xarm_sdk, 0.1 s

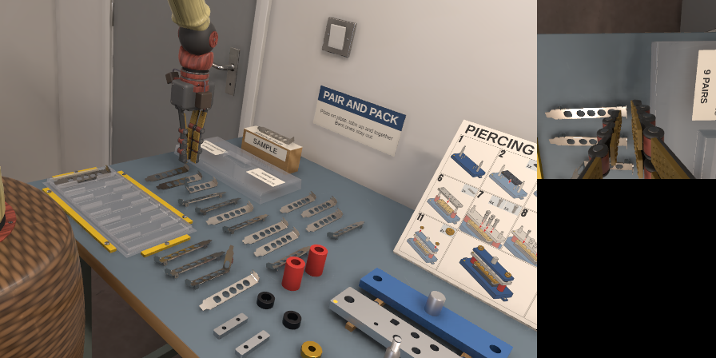R 591 203 44, 0 -1 -100, 100 4 0, 13. Base. Camera -69 -593 485, 70 57 -42, 68 -72 16
arm.set_servo_cartesian([590.7, 202.8, 43.7, -179.8, 0.4, 92.5])
arm.set_gripper_position(84)
base.move(0.0, 0.0, 0.0)

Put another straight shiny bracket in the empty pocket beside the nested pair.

arm.set_servo_cartesian([590.7, 202.6, 30.7, -180.0, 0.2, 92.7])
base.move(0.0, 0.1, 0.0)
